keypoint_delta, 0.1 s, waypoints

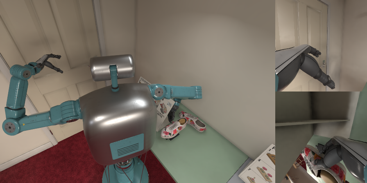R 295 934 735, -13 -5 -99, -29 96 -1, 14, tips 15 26 125, 15 66 125, 6 44 69. L -482 475 806, 62 59 53, 33 41 -85, 96, tips 15 12 123, 21 -106 124, 4 -106 125. Base. Camera 1038, 1 65 76, 100 -2 0

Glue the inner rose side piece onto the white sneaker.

R496499513500504500502495500t500500500i500499500m500501502 L500501500500499500499499500 B500500500
